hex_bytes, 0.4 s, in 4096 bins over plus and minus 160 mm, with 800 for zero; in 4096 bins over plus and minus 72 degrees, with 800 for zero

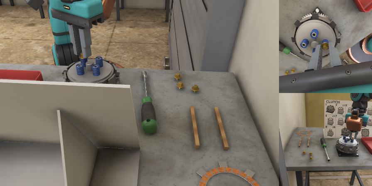R -132 275 522, 0 100 0, -83 0 56, 17. Camera 391, 0 61 79, 100 0 0

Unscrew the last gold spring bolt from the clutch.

8077FF7FE8087FBD38D8B
